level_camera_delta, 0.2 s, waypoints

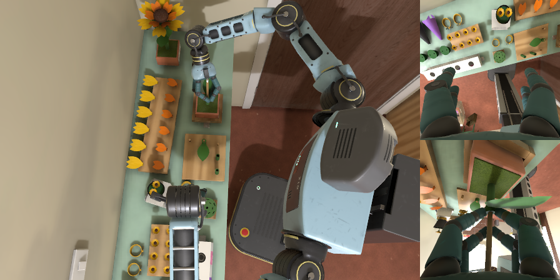R -1 1151 520, 17 73 -66, 95 4 30, 11, tips 19 -13 131, 19 14 131, -19 6 128, -19 -6 128. L -52 947 92, 0 100 0, 33 0 94, 112, tips 19 66 131, 19 -66 131, -19 -66 131, -19 66 131. Base. Camera 1284, 0 95 30, 100 0 0

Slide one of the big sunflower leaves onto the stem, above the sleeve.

R500500500500500500489t500507498i500488495m500496498r500504498 L500500500 B500500500
